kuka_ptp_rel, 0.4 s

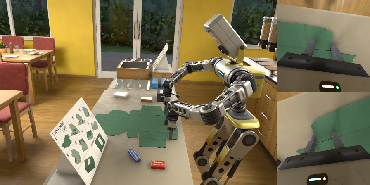R joints 59 58 -84 107 70 -71 58, 397 -245 15, 3 8 -100, 13 99 8, 52. L joints 66 37 -91 101 70 -74 54, 407 117 15, -1 -9 -100, 20 98 -9, 52. Torso joints 417. Base. Camera 639 1403 762, -2 -94 -34, -100 1 3

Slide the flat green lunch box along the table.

R: PTP_REL {A1 -2.58, A2 0.72, A3 -1.66, A4 10.58, A5 -5.46, A6 -1.02, A7 6.12}
R: GRIP(49.7)
L: PTP_REL {A1 -2.20, A2 9.86, A3 -2.17, A4 13.77, A5 -5.21, A6 1.86, A7 9.98}
L: GRIP(50.0)
